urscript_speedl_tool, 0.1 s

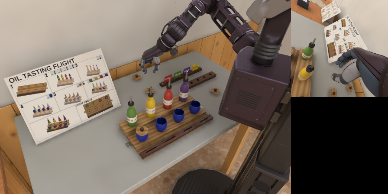R 19 520 759, -1 100 0, -100 0 9, 25, tips 13 21 104, 20 58 105, 6 58 105, -9 34 55, -18 33 50. Base. Camera 766, 0 66 75, 100 0 0

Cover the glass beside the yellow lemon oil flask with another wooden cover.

speedl(in_tool([-0.225, 0.037, 0.065, 0.00, 0.00, 0.00]), a=5)
rq_move(176)
set_thumb([0.000, 0.000, 0.000])
set_index([0.000, 0.000, 0.000])
set_middle([0.000, 0.000, 0.000])
set_ring([0.000, 0.000, 0.000])
set_little([0.000, 0.000, 0.000])
set_base([0.000, 0.000, 0.00])
